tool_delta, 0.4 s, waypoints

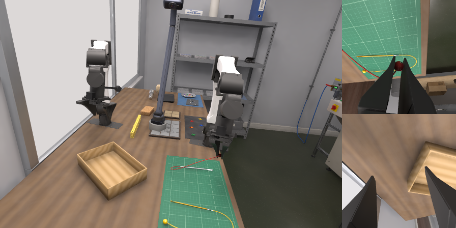R -275 360 791, -5 99 -13, 95 1 -30, 75. L 209 381 573, -7 95 -30, 90 -7 -42, 12. Camera 511, 3 38 92, 100 -9 0

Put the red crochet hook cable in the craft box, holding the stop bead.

R501481500500497500500 L488469418490473536497
